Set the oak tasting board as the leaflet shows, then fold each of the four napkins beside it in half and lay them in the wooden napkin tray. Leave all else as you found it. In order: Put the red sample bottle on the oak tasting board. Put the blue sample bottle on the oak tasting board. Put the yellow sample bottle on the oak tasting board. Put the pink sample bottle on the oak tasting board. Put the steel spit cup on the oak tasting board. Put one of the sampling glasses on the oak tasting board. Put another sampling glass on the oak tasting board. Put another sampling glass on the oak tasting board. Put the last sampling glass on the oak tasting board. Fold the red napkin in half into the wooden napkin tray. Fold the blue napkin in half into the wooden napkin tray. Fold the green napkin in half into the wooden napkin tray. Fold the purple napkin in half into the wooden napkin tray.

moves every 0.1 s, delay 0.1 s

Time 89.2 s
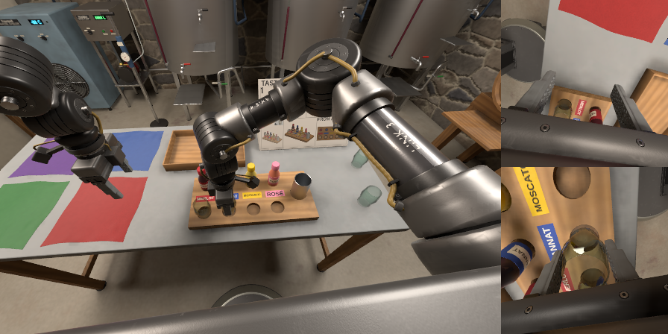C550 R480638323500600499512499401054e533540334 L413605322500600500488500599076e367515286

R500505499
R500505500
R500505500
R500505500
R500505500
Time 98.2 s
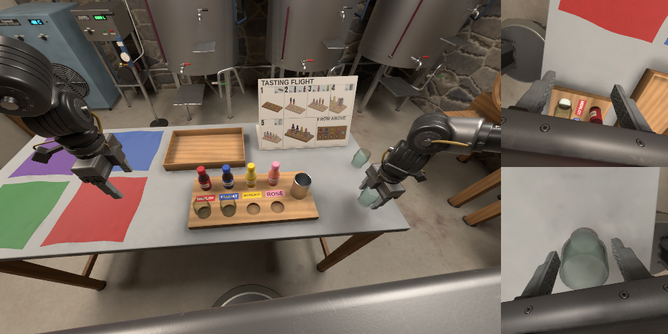C550 R604646335500600500512500401070e642548297 L413604322500600500488500599076e367515286

hold
R500500500500500500496
hold
R500500500500500500496
hold
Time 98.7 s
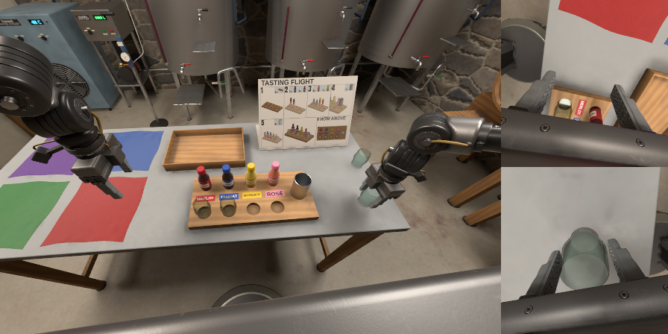C550 R604646335500600500512500401062e642548297 L413604322500600500488500599076e367515286

R500500499500500500496
hold
R500500500500500500496
hold
R500500500500500500496
R500500500500500500505
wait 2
R500496500
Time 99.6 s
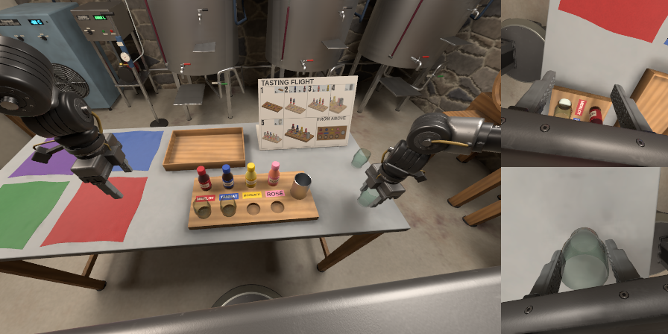C550 R604646335500600500512500401056e642548297 L413604322500600500488500599076e367515286

R500491500
R500482500
R500475499
R500465500
R500459500
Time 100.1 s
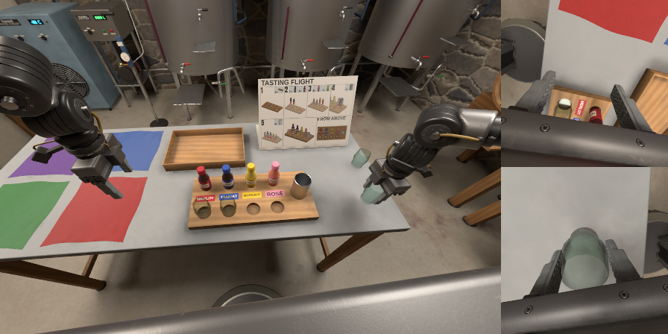C550 R604639335500600500512500401056e643546296 L413604322500600500488500599076e367515286

R500454500e502479493
R499454499e500474494
R496457499e498472496
R490461499e494472500
R481469498e491476506
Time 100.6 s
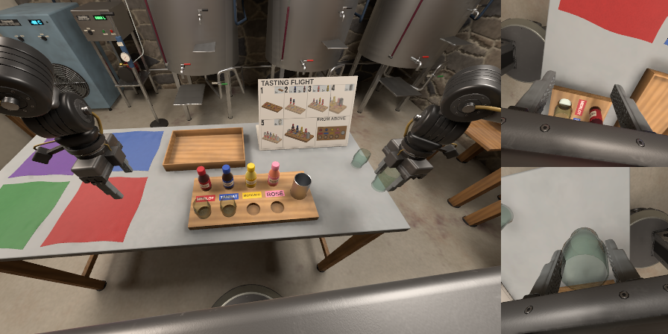C550 R603618335500600501512501401056e644536292 L413605322500600500488500599076e367515286

R473477498e487475511
R463487496e480475518
R455494495e475477524
R449498494e471482529
R448499495e468486531
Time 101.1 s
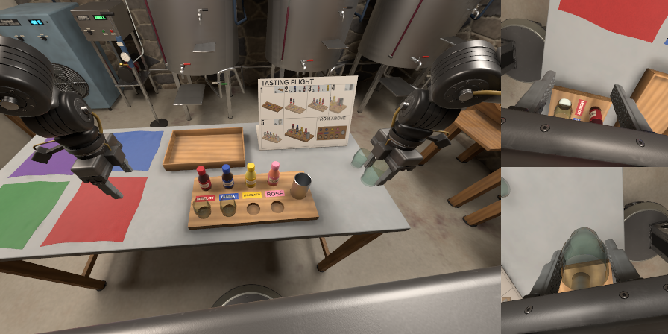C550 R584609333501600500512500401056e633522302 L413604322500600500488500599076e367515286

R448500495e466488531
R448500495e463488530
R448500495
R447499495
R447499495
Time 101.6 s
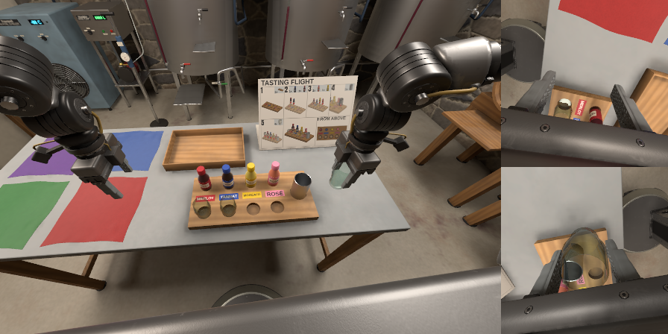C550 R562609331500600500512500401056e618517314 L413604322500600500488500599076e367515286

R448500494
R449501494e451493522
R450503495e450495520
R451507495e452505520
R452512496
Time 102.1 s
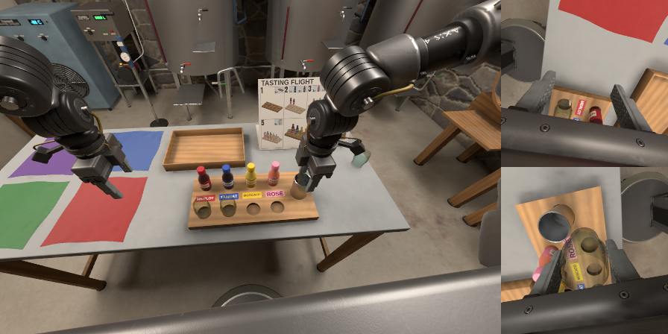C550 R536610328500600500512500401056e594514326 L413604322500600500488500599076e367515286

R455518496
R457522496
R457526496
R459527496
R462528497
